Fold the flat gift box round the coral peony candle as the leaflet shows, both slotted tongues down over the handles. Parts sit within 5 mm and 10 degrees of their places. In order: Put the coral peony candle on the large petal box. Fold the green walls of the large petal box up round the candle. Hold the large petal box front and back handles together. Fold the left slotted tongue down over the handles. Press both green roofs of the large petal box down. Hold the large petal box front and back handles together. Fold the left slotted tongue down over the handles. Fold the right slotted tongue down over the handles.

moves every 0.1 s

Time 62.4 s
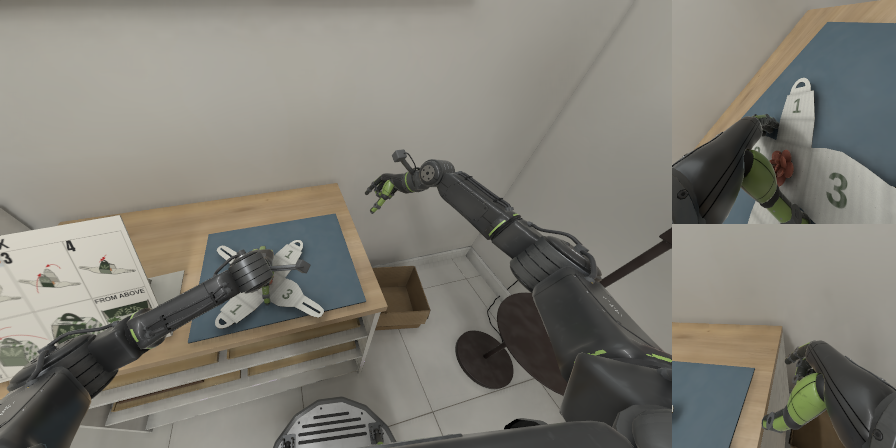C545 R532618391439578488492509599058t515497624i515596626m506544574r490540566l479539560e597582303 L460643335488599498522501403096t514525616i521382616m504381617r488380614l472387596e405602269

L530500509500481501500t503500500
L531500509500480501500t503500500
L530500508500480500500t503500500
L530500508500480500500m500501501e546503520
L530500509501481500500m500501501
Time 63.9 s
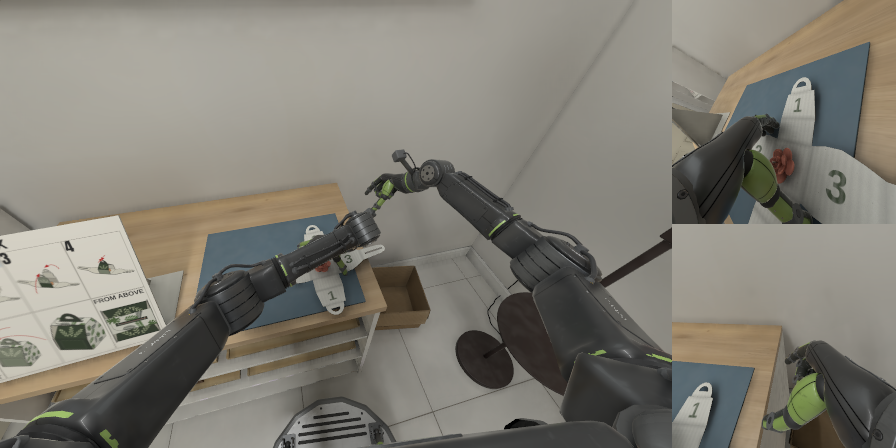C545 R532618391439578488492509599058t515497624i515596626m506544574r490540566l479539560e597582303 L497641347493599490587501451096t517525616i521382616m505382618r488380614l472386595e460594294

L499470500501500499500t499500500m500500499e487458524
L498463499m499499500e487451524
L498472499500499500500t498500500m499498500e494466514
Lm500499500
hold
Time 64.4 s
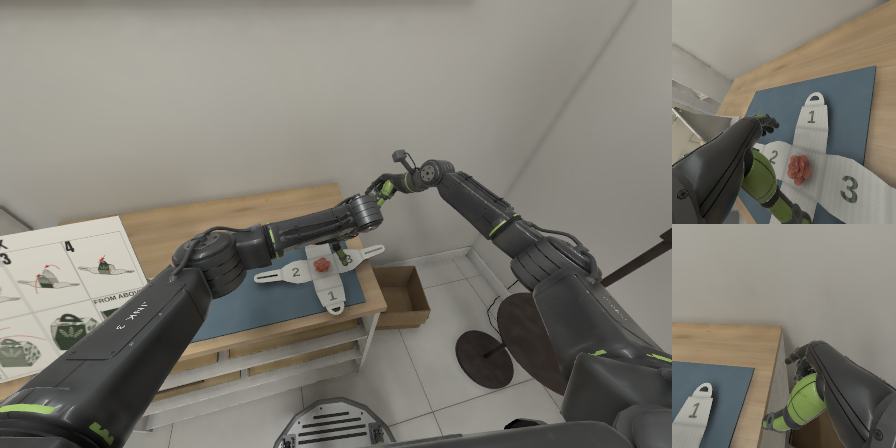C545 R532618391439578488492509599058t515497624i515596626m506544574r490540566l479539560e597582303 L497631347493599490587502451096t515525616i521382616m504381618r488380614l472386595e455578302

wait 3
L498499498
hold
hold
L499499499
hold
hold
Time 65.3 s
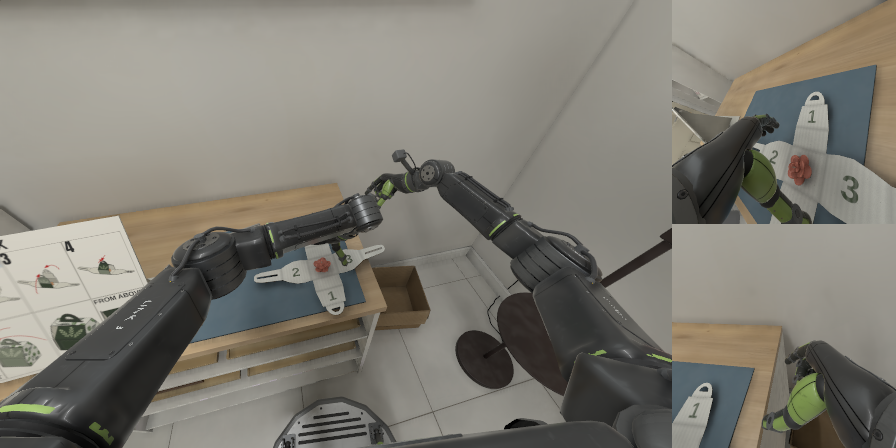C545 R532618391439578488492509599058t515497624i515596626m506544574r490540566l479539560e597582303 L496631347493599490587501451096t515525616i521382616m504381618r488380614l472386595e455578302

Li500500501m500501500
Lt500497502i498503503m499517503r500509503l499499499
Lt501493505i496507505m500553492r500543503l501519510
Lt499490506i495511506m501567470r501573478l504555506
Lt502489505i496510505m502553456r502566453l507571479
Lt500493503m502523469r501535455l505551457
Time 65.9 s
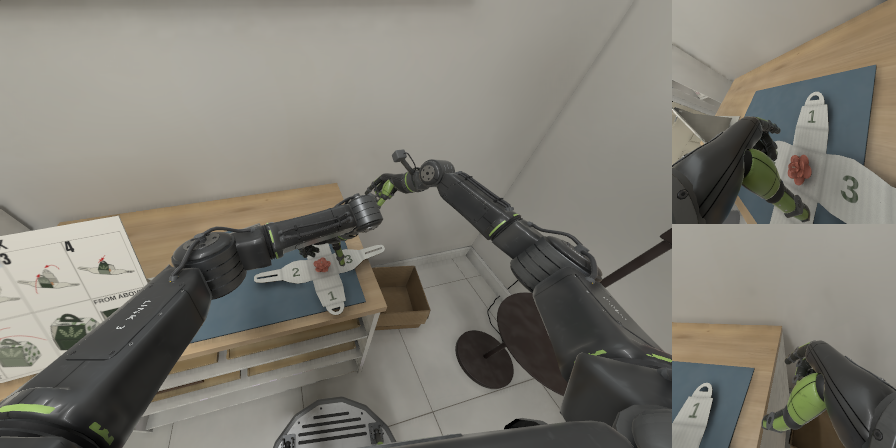C545 R532618391439578488492509599058t515497624i515596626m506544574r490540566l479539560e597582303 L496631347493599490587501451080t515515622i516391622m505450592r489452594l476441601e455578302

Lm501506487r501508476l502520460
Lm501501494r501501491l501502480
Lm500501495r501500495
L496499497502503497500t499488502i500512502l501500498e489498501
L491499494506508493500l500500499e469500500
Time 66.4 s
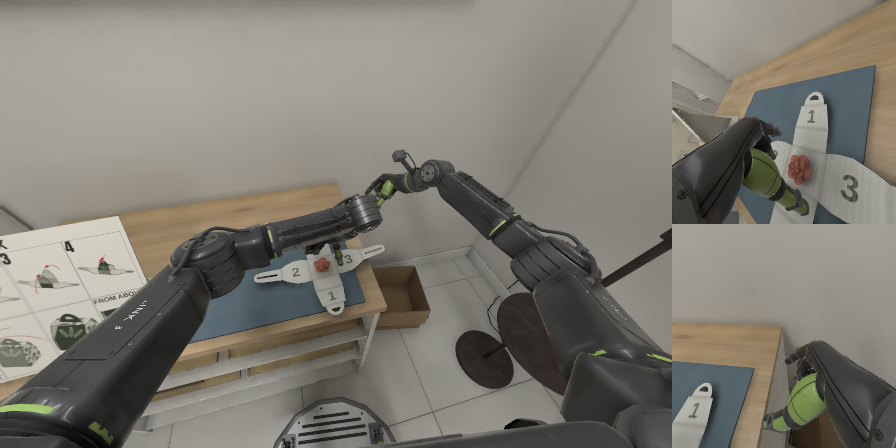C545 R532618391439578488492509599058t515497624i515596626m506544574r490540566l479539560e597582303 L496631346494599491586501450068t515510624i515397625m506456575r490460567l479461560e453578302

L487499492509512490500t500487501i500513501e457504497
L487499492510512489500t500490500i500511500e456505494
L488499492510512489500t500491500i500511500
L490499493509511490500t500491500i500511500
L491499494508511491500t500491500i500511500
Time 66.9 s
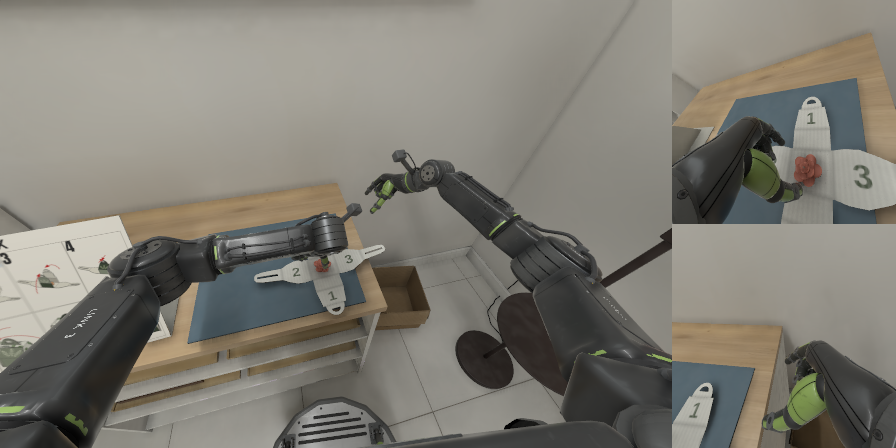C545 R532618391439578488492509599058t515497624i515596626m506544574r490540566l479539560e597582303 L491631343513599508573496432040t515492625i515418626m506457574r490460566l479461560e431580299

L491499494508511491500t500492500i500511500
L491499494508510491500t500492500i500512500
L491499495507509492500t500492500i500513500
L492500496507509492500t500490500i500509500
L493500496507509492500t500488499i500507499
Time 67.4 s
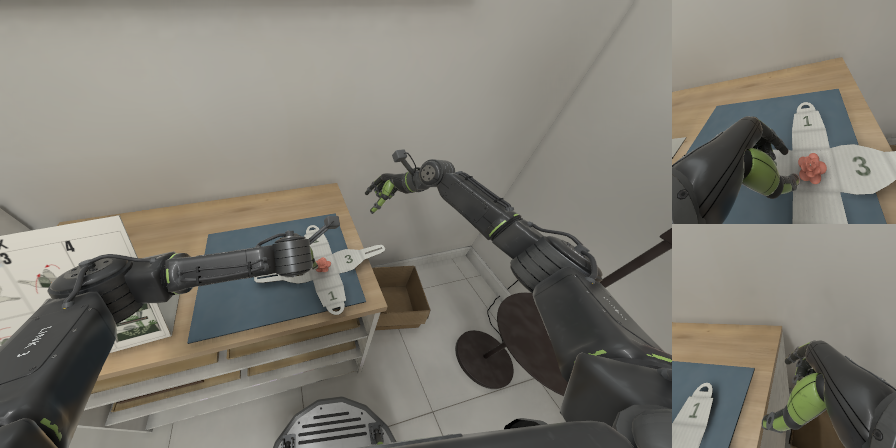C545 R532618391439578488492509599058t515497624i515596626m506544574r490540566l479539560e597582303 L488630341531594517558496419018t515479625i515435626m506457574r490460566l479461560e414582291

L494500496506508493500i500503499
L495500496506507493500t501496499i501507499m500500499r500500499l500500499
L495500497506507493500t500497500i500501500m500499500
L495499497505507494500t500497500
R489499495499501500500 L496500497505507495500m500500501e485498488
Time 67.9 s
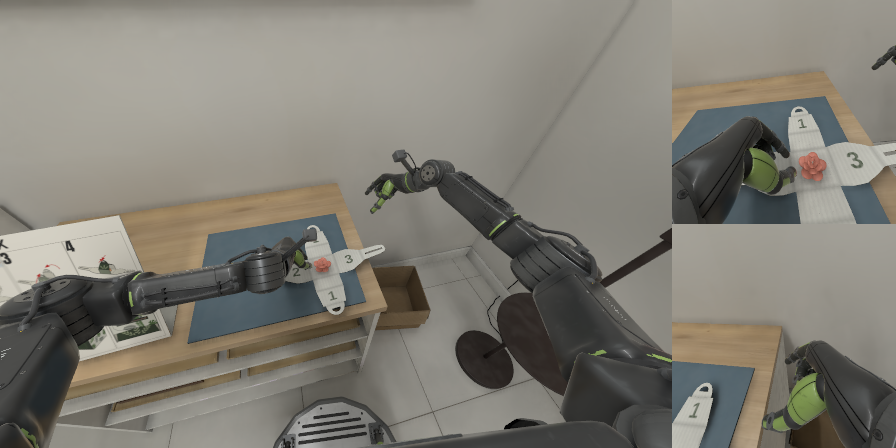C545 R532618391439578488492509599058t515497624i515596626m506544574r490540566l479539560e597582303 L486630340545587521546498411006t515469624i516440625m506456574r490460566l478461559e404583282

R471500488498502500500 L497500498505506495500t500497499i500504499m500501500
R458501483497502500500 L497499499504505495500t500501500i500499500r500500501l501500501
R457503483497503500500 L496499498504505495500t501495499i501504499m500500499r500499500l501500500
R461504485497503500500 L497499498504504496500t501491498i501508498m500500497r500500497l500500498
R464505486497502500500 L498499498503504496500t501487496i502512496l500500497
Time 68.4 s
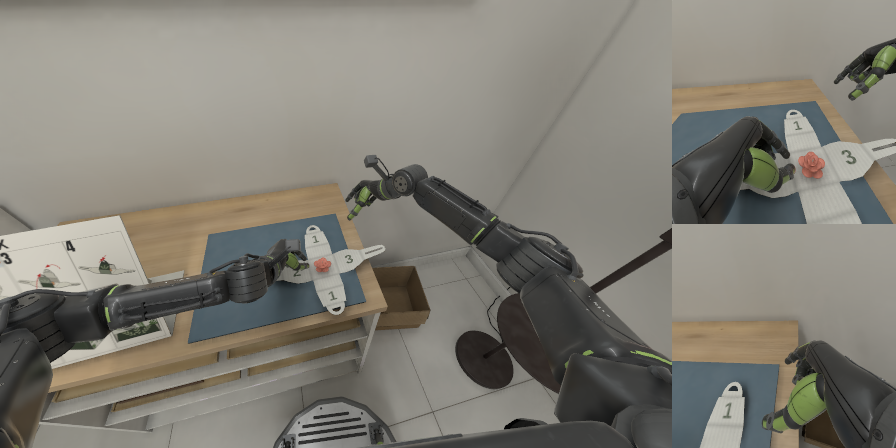C545 R513620384438577487497514599058t515497624i515596626m506544574r490540566l479539560e592584305 L485631340554581523537502407000t516464623i516444624m506457573r490460565l479461559e398583277

R466507488498502500500 L499499499503503497500t499503501i499495501m500500501r500500501l500500501
R469508489498502500500 L499500499502503498500r500500502l500500502
R472509490 L500500499502502498500
R475510491499501500500e484504504 L500499499502502498500r500500501
R479511492 L500499499
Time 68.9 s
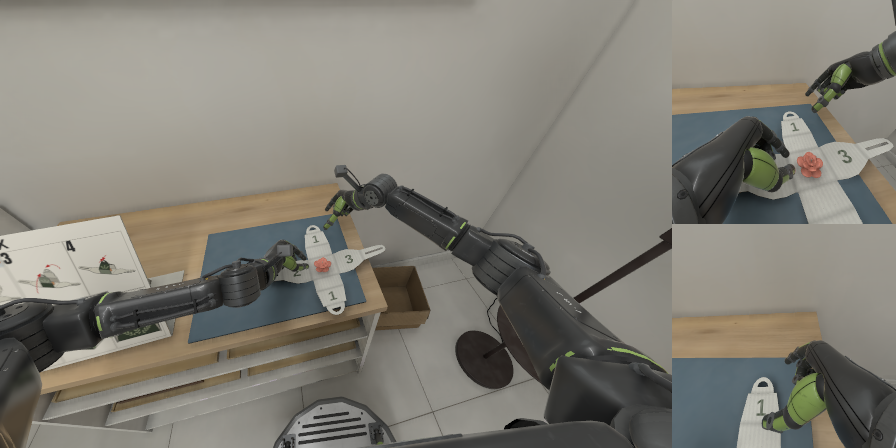C545 R497625378438577485499518598058t515497624i515596626m506544574r490540566l479539560e583587307 L485631339559577523532504405003t515466624i516440625m506456574r490460566l479461559e396584273

R481511494499500501500 L500499499501501499500
R484514496 L502504501
R486518499500500500500 L506513505
R491516501 L507515506
R496507501 L504508503
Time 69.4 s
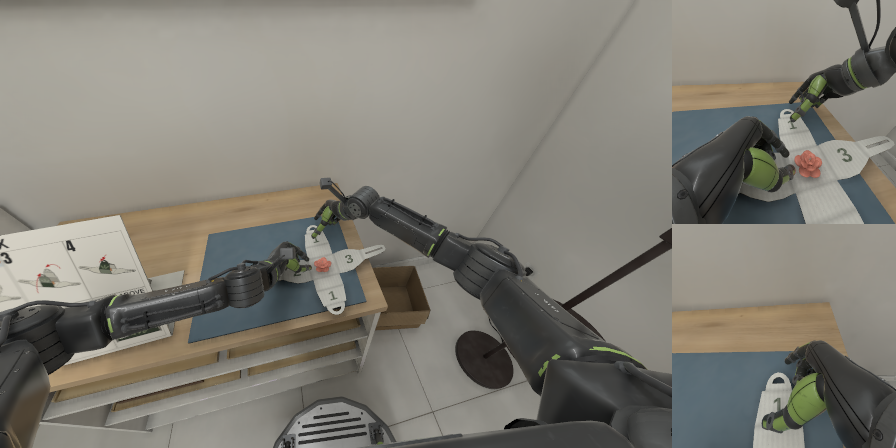C545 R488633377437576485499519598058t515497624i515596626m506544574r490540566l479539560e576590307 L487635341560577523531504405004t515467624i516440625m506456574r490460566l479461559e398587274

R500501499
hold
hold
hold
hold
L501499500
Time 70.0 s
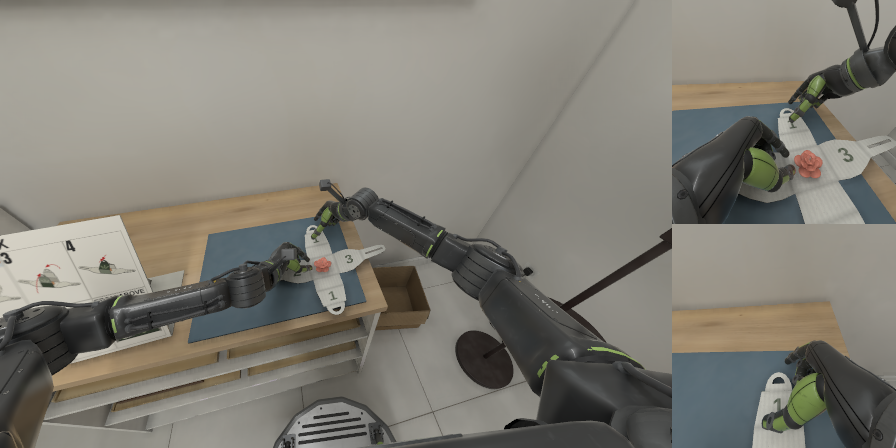C545 R488633377437576485499519598058t515497624i515596626m506544574r490540566l479539560e575591307 L487636342560577523531504405004t515467624i516440625m506456574r490460566l479461559e398587274

hold
hold
hold
R500503498 L503506498e503501502
R499508497 L505513497
R500510497 L504513498
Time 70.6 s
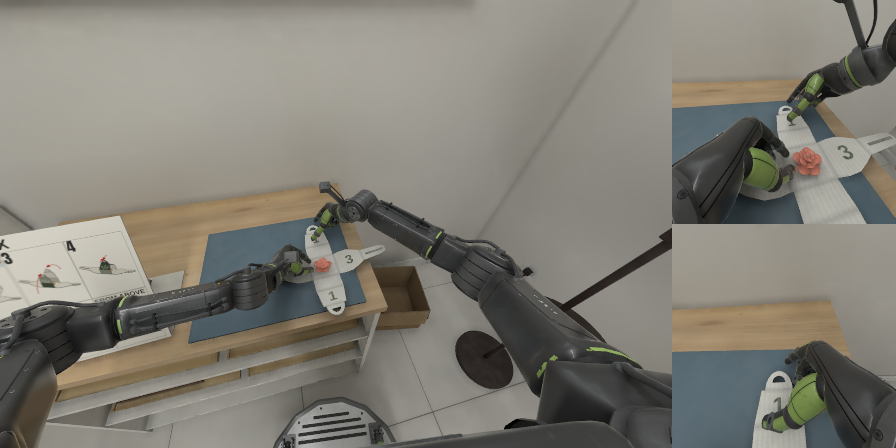C545 R488635377437576485499519598058t515497624i515596626m506544574r490540566l479539560e575592306 L488639341560577523531504405004t515467624i516440625m506456574r490460566l479461559e399588274

R501509497 L502510499
R501506498 L501507499
R500505499 L501507498
Lt497502501
Lt497499500i500503500
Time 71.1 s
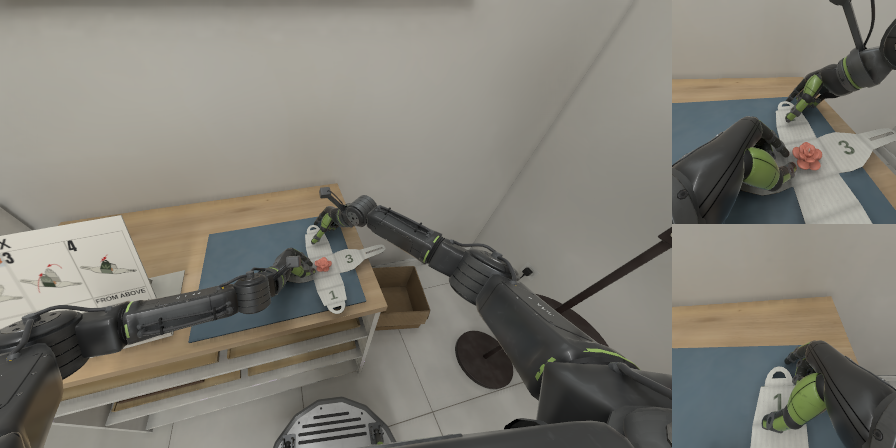C545 R488639377437576486499518598058t515497624i516596626m506544574r490540566l479539560e574593306 L489641342561576524531505405002t518465624i516439625m506456574r490460566l479461559e400590274

Lt498494498i501508498m500500497r500500498l500500498
Ri499501499 Lt498489497i502513496r500500497l501500497
R501502497 Lt498494498i501508497m500500497
R503499492 Lt497500500i500501500m500500497r500500497l501499497
R505496487i498501500 L500502499t497503501i500497501m500500497r500500497
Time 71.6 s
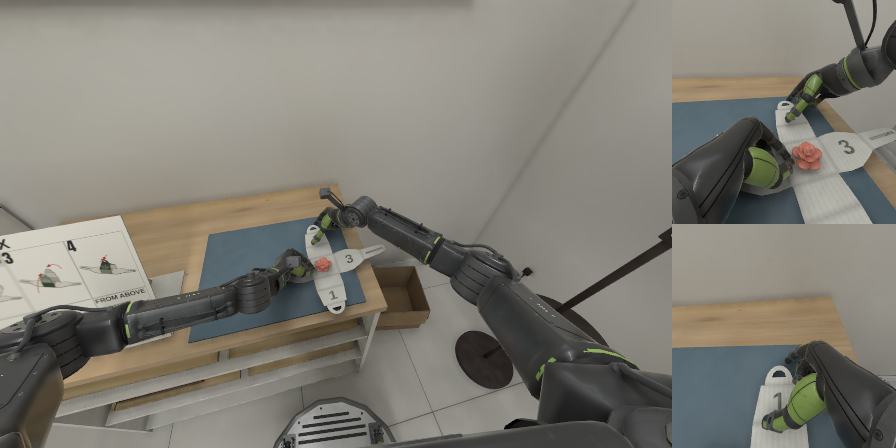C545 R488638375437576485499518598058t515497624i516597625m506544574r490540566l479539560e576594305 L489642342561576523531504405000t519459622i517447623m506456570r491460563l479461556e400591274

R506496484 Lt497504501i499496501m500500497
R505496484 Lt497505501i499495501r499499499l500500499
R504492487i501499500 Lm500500501l500500501
R503485490500499500500e510494501 Lt497506502i499496502r500499501
R504477491501496500500e513489503 Lt497504502m500500502
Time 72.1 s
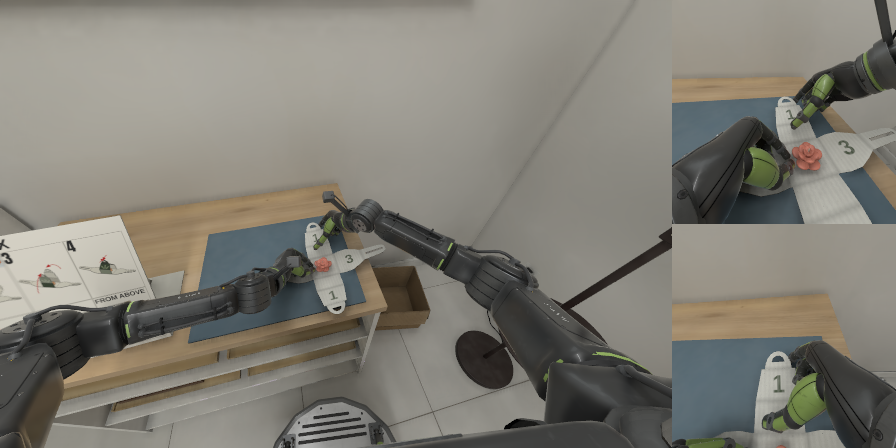C545 R491635368437576485499519598058t515497624i515597625m506544574r490540566l479539560e582594303 L489641342560576523531504405000t518460622i517445623m506456569r490459561l479460555e400590274

R506471488502493500500 Lt497501501i500500501m499500500
R508466481503491500500 Lt498502501i500499501m500500499r500500499l500500499
R511465474503490500500 Lt497503501i499498501
R514470467503489500500 Lt497504501i499497501r499500500l500501500
R515476463503489500500i500499501 Li499496501m500500501l500500501
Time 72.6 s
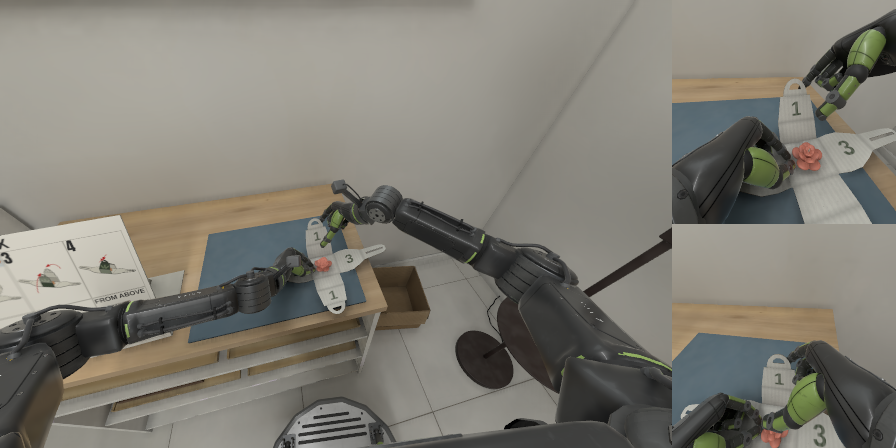C545 R496619357440578480484513598058t515497624i515597625m506544574r490540566l479539560e594588302 L489641342560576524531505405000t518460623i516445624m506456569r490459561l479460555e400590274

R515486460503489500500 Lt497505501m500500502r500500502
R516494458503489501500i500499500e529494483 Li499495501l501500502
R515502460502490501500 Lm500500502r500500502
R513506466502491501500
R509508475502493500500 Lt497505501m500500502
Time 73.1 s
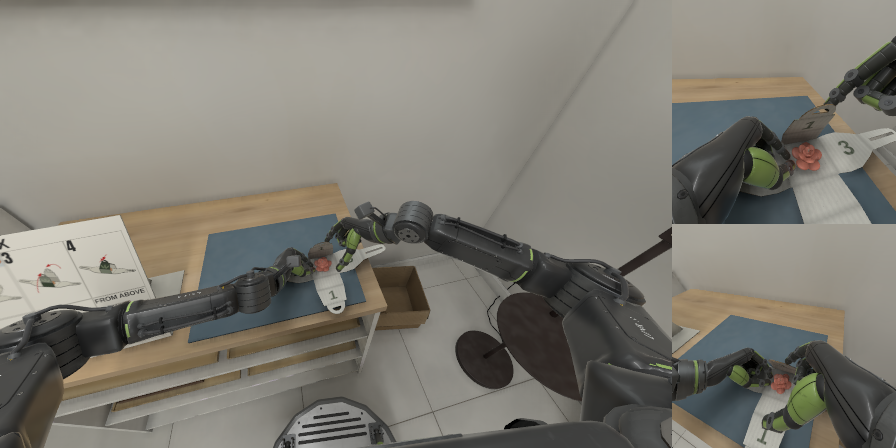C545 R504616336444578473466508594058t515497624i515596625m506544574r490540566l479539560e609586293 L489641342560576524531505405000t518461623i516444624m506456571r490459564l479460557e400590274

R505506485501495500500 Lr500500501l500500501
R499499504
R494492522
R489491536
R489495542
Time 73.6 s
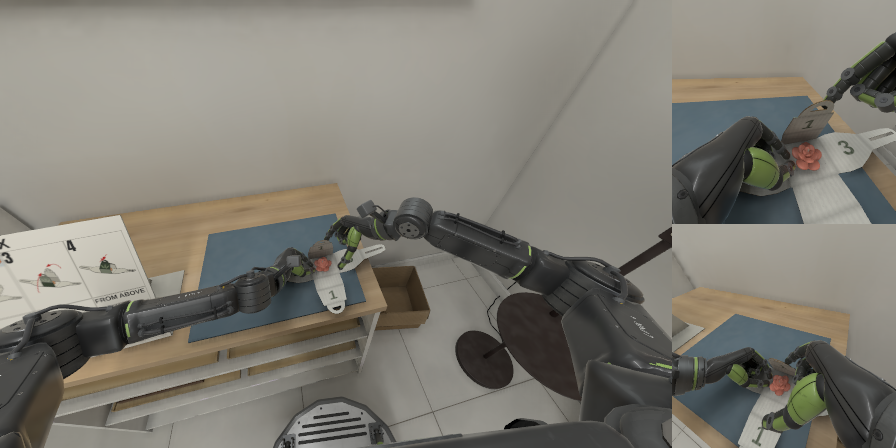C545 R503616342445579472462507592058t515497624i515596625m506544574r490540566l479539560e606585296 L489641342560576524531505405000t518462623i516444624m507456572r490459564l479460558e400590275

R495503543501499501500
R504510542503497501500
R520511534505496502500
R533508521505496502500
R538508496506496502500
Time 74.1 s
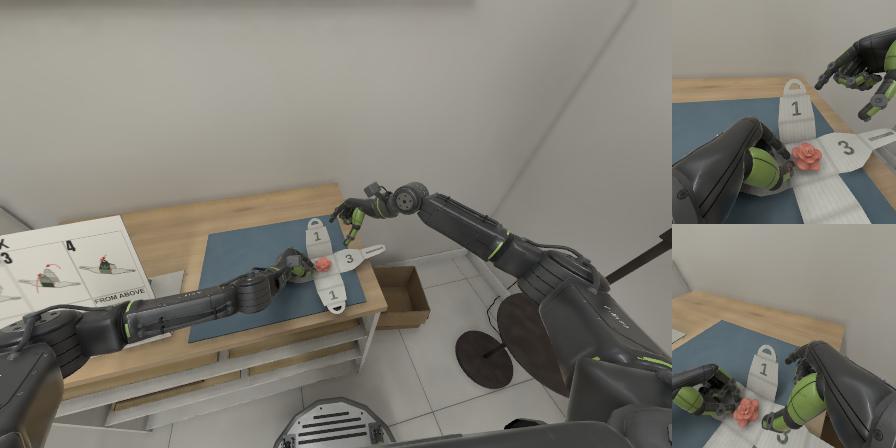C545 R509620361445579472457501590058t515497624i515596625m506544574r490540566l479539560e601586298 L489641342561576523531504405000t518462623i516444624m507456572r490459564l479460558e400590274

R535509475507495503500e534501472
R523509463506494503500 L499503498
R508507461504495503500
R497507459504495503500
R491507458504495503500
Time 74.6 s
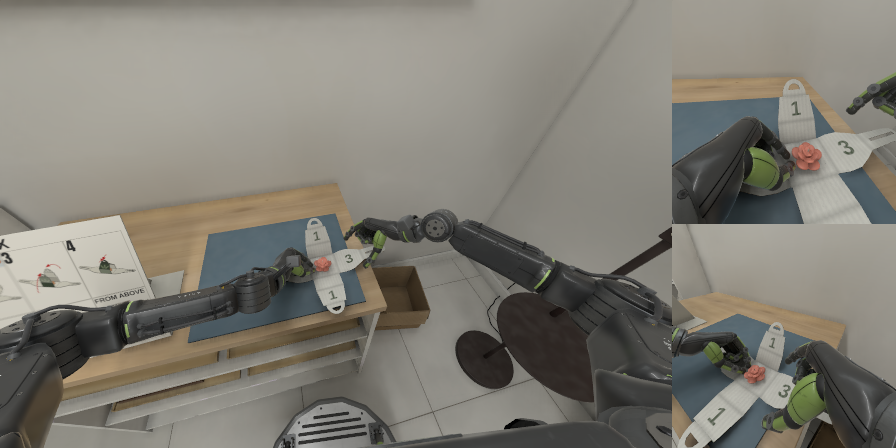C545 R518625344443578475449489585058t515497624i515596625m506544574r490540566l479539560e616587284 L489641342560576524531505405000t518462623i516443624m507456572r490459564l479460558e400590274

R487507458504495503500
R485507459503496502500
R483507461502497502500
R482507466502497502500
R483509472
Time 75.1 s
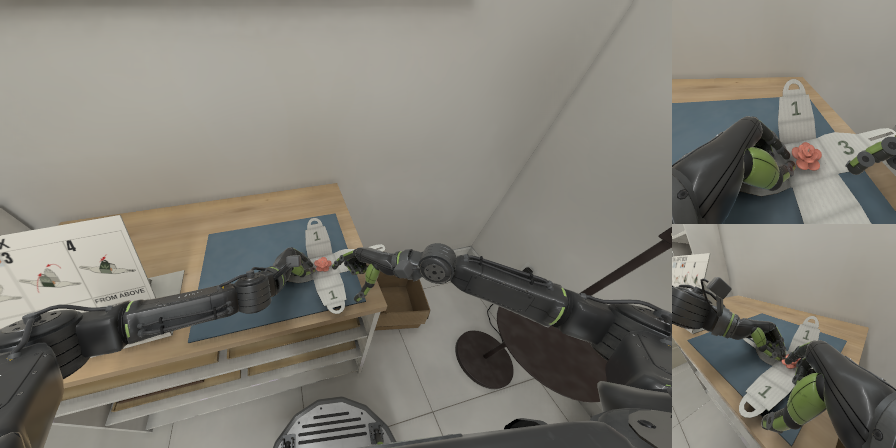C545 R511629323441577476444482581058t515497624i515596625m506544574r490540566l479539560e619591277 L489641342560576524531505405000t518462623i516443624m507456572r490459564l479460558e400590274

R486511477501499501500
R489514483501499501500
R491517488
R495516494
R498513498
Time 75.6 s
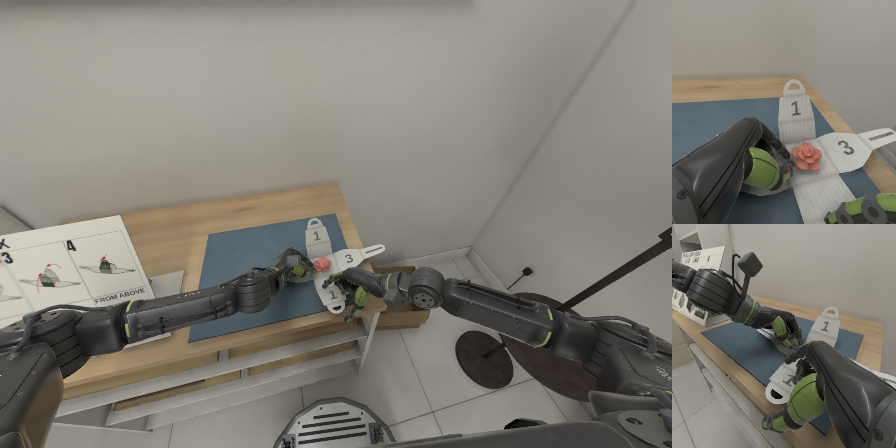C545 R505637315440576476443480580058t515497624i515596625m506544574r490540566l479539560e616597274 L489641342560576524531505405000t518462623i516443624m507456572r490459564l479460558e400590275

R500506500
hold
R500500500
hold
R499499500t500498500i500502500
R498497506
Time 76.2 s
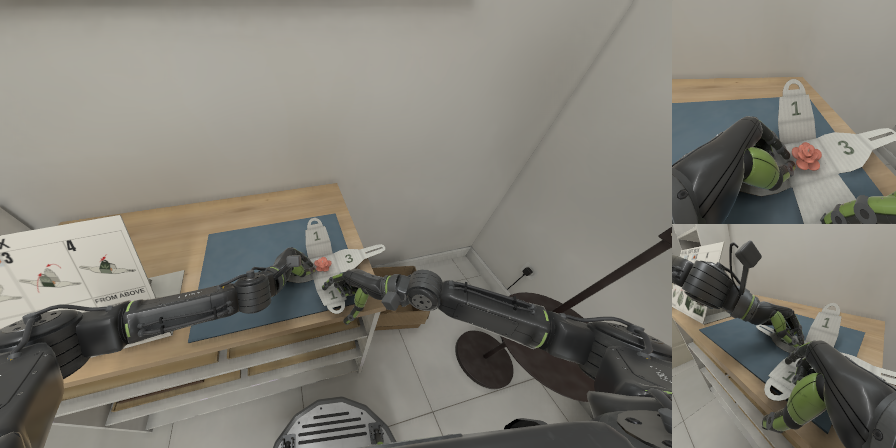C545 R505638315440576476443481580058t515497624i515597625m506544574r490540566l479539560e616598274 L489641342560576524531505405000t518462623i516443624m507456572r490459564l479460558e400590275

R496497514
R494497516
R494497515
R497492512500502500500
R498485509500504500500
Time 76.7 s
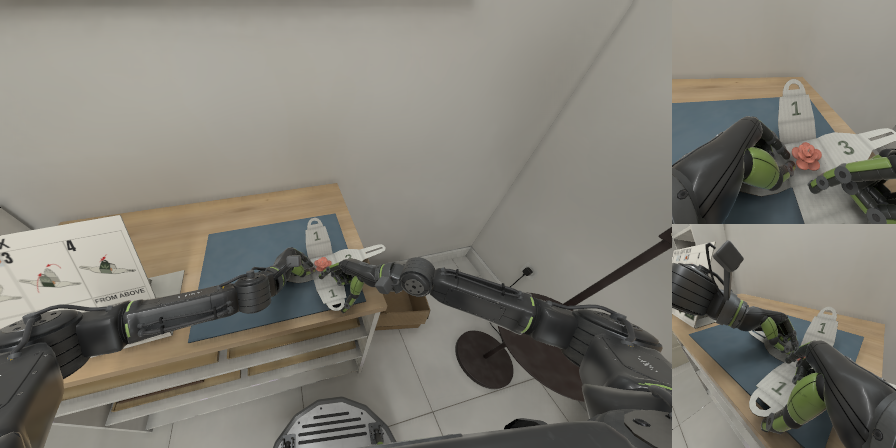C545 R503637323440576476444481580061t515495624i515598625m506544574r490540566l479539560e613597279 L489641342560576523531505405000t518462623i516443624m507456572r490459564l479460558e400590274

R500476509501508501500
R501470512502512502500
R502466518503516502500
R501465523503518501500
R500472523502515501500
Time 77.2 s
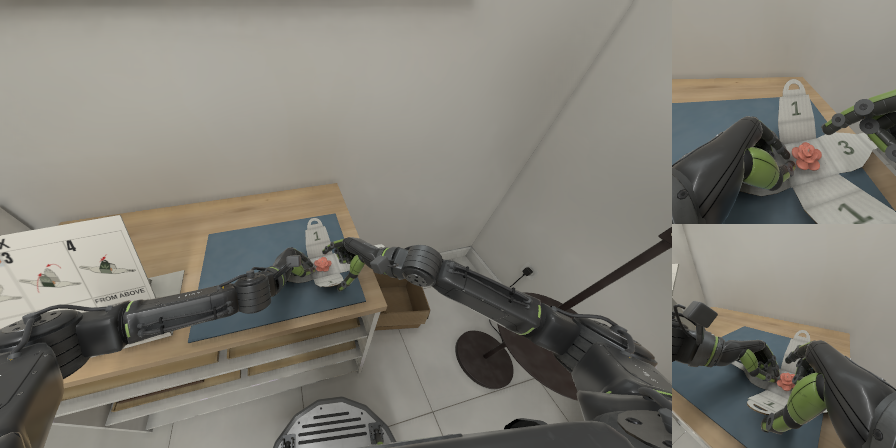C545 R503621332435575494464477590061t515495624i515598625m506544574r490540566l479539560e610602276 L489641342560576524531505405000t518462623i516443624m507456572r490459564l479460558e400590274

R499481520502512501500
R498487519502510501500
R498489519502511501500
R497491527502514501500
R496494535503516501500e472513510
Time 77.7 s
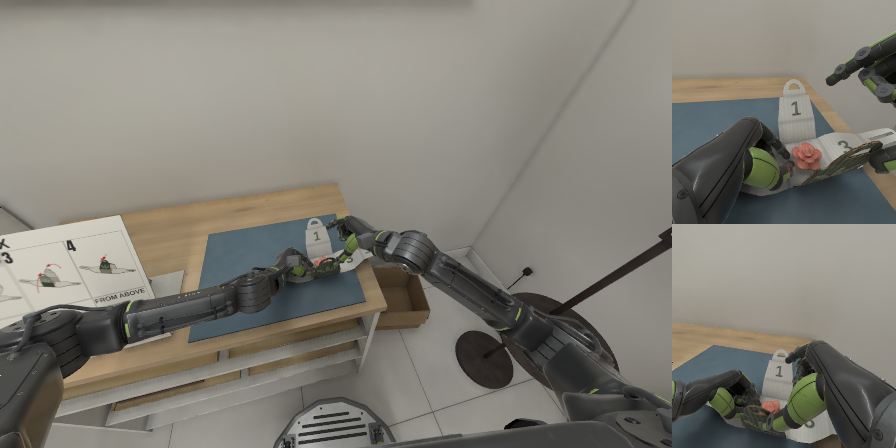C545 R502614345434574511486473595061t515495624i515598625m506544574r490540566l479539560e601608279 L489641342560576524531505405000t518462623i516443625m507456572r490459564l479460558e400590275

R493500538502511500500e474506515
R491507535
R491510529498499499500
R492511522496496499500
R495509513495495499500
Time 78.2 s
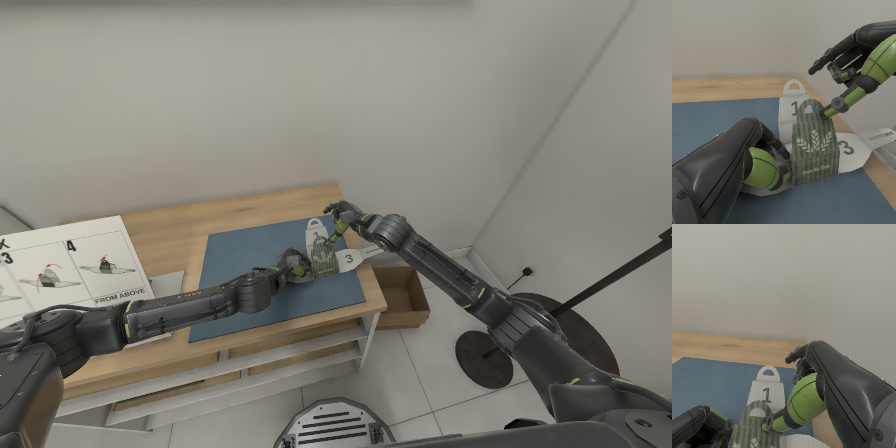C545 R498618363435575514492475597061t515495624i515598625m506544574r490540566l479539560e591608287 L489641342561576523531504405000t518462623i516444624m507456572r490459564l479460558e400590274

R497506506493494499500
R497504502492493499500
R497503501491493499500
R497503501490492499500
R497501501489492499500
